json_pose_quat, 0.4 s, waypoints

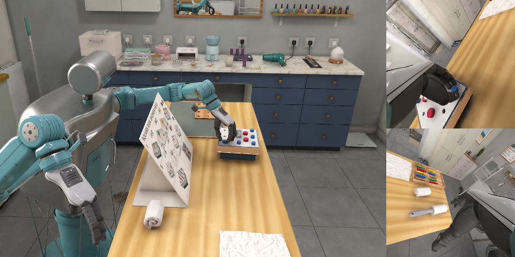R 465 -553 1073, 0 0 -100, 87 -50 0, 96, tips 15 -12 123, 21 106 124, 4 106 125. L 640 205 922, 0 0 -100, -97 22 0, 17, tips 15 -33 124, 25 -64 125, 6 -65 125. Base. Camera 836 -1047 1588, -23 87 -44, 97 26 1
{"right": {"position": [0.465, -0.553, 1.073], "rotation": [0.000, 0.866, 0.500, 0.000], "gripper": 0.096, "thumb": [0.015, -0.012, 0.123], "index": [0.021, 0.106, 0.124], "middle": [0.004, 0.106, 0.125]}, "left": {"position": [0.640, 0.205, 0.922], "rotation": [0.001, 0.623, -0.782, -0.001], "gripper": 0.017, "thumb": [0.015, -0.033, 0.124], "index": [0.025, -0.064, 0.125], "middle": [0.006, -0.065, 0.125]}, "base": [0.000, 0.000, 0.000]}

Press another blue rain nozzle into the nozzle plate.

{"right": {"position": [0.465, -0.553, 1.072]}, "left": {"position": [0.633, 0.223, 0.962], "rotation": [0.001, 0.636, -0.772, -0.001], "gripper": 0.021, "thumb": [0.015, -0.029, 0.124], "index": [0.024, -0.065, 0.125]}}
